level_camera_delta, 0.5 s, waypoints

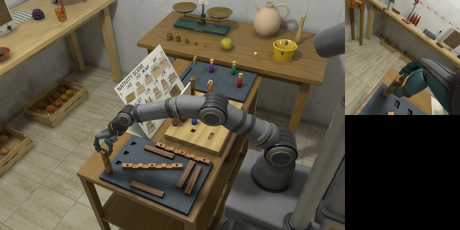R -312 891 791, -11 97 -23, -89 0 45, 36, tips 13 15 105, 18 64 106, 3 64 105. Base. Camera 1052, -3 67 74, 100 5 0

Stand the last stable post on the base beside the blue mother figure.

R500506500500500500492t500505500i500494500m500496500 B500500500
